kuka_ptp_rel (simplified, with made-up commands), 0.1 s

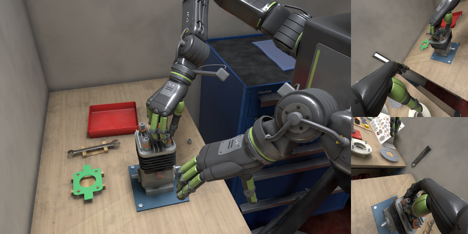R joints 128 54 -136 128 57 -36 63, 448 -160 204, 10 5 -99, 87 48 12, 17, tips 15 31 124, 24 62 125, 6 63 125, -10 40 66, -22 39 59. L joints 101 50 -87 118 83 -65 33, 453 111 276, 0 0 -100, -78 62 0, 96, tips 15 12 123, 21 -106 124, 4 -106 125, -13 -107 122, -28 -104 102. Torso joints 432. Base. Camera 667 438 706, -31 -76 -57, -93 38 0

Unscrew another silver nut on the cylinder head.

R: PTP_REL {A1 -3.75, A2 -0.39, A3 4.53, A4 1.86, A5 -3.97, A6 -7.98, A7 8.40}
R: GRIP(16.6)
L: PTP_REL {A1 0.02, A2 0.00, A3 0.02, A4 -0.04, A5 0.05, A6 -0.02, A7 -0.04}
